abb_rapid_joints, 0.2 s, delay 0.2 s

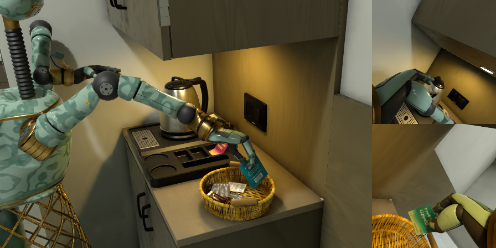R joints 130 8 -11 71 -86 -35 117, 557 -400 127, 33 -34 -88, 43 -78 46, 0, tips 14 35 103, 17 46 106, 3 42 104. L joints 170 17 87 144 89 91 30, 301 27 289, 81 -55 -21, -57 -82 0, 81, tips 13 10 103, 18 -89 104, 3 -89 105. Torso joints 513. Camera 171 -1149 582, 27 89 -38, 95 -32 -6
T_ROB_R: MoveAbsJ [130.2,8.1,-10.8,71.2,-86.3,-35.3,116.6], vmax, fine, tool0;
T_ROB_R: g_MoveTo 0.0;
T_ROB_R: Set_thumb [14.4,34.5,102.7];
T_ROB_R: Set_index [17.3,45.9,105.7];
T_ROB_R: Set_middle [3.4,42.4,103.7];
T_ROB_L: MoveAbsJ [170.0,16.5,87.2,143.8,89.2,91.2,30.5], vmax, fine, tool0;
T_ROB_L: g_MoveTo 80.6;
T_ROB_L: Set_thumb [12.7,10.3,103.3];
T_ROB_L: Set_index [17.8,-89.0,104.3];
T_ROB_L: Set_middle [3.4,-89.5,105.3];
Set_torso [513.1];

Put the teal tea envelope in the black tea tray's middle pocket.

T_ROB_R: MoveAbsJ [133.0,8.7,-9.5,70.3,-83.0,-37.0,110.6], vmax, fine, tool0;
T_ROB_R: g_MoveTo 0.1;
T_ROB_R: Set_thumb [14.2,40.3,100.6];
T_ROB_R: Set_index [16.8,37.4,102.4];
T_ROB_R: Set_middle [3.4,42.4,103.9];
T_ROB_L: MoveAbsJ [169.9,16.5,87.2,143.7,89.1,91.2,30.4], vmax, fine, tool0;
